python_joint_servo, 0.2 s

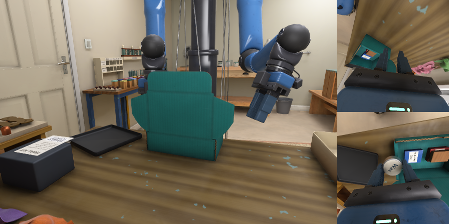R joints -18 10 96 -2 -106 18, 478 -101 99, 2 -1 -100, 1 100 -1, 50. L joints 13 9 98 24 -98 -71, 525 218 125, 23 -36 -91, 89 45 5, 28. Torso joints 711. Base. Camera 1119 135 288, -93 -27 -26, -27 96 -2
right.servo_j([-0.307, 0.183, 1.678, -0.028, -1.849, 0.308])
right.gripper.move(0.050)
left.servo_j([0.222, 0.162, 1.713, 0.420, -1.710, -1.237])
left.gripper.move(0.028)
torso.move(0.711)
base.move(0.000, 0.000, 0.000)

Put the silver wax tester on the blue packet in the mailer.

right.servo_j([-0.395, 0.257, 1.572, -0.012, -1.825, 0.471])
right.gripper.move(0.049)
left.servo_j([0.222, 0.161, 1.713, 0.421, -1.710, -1.238])
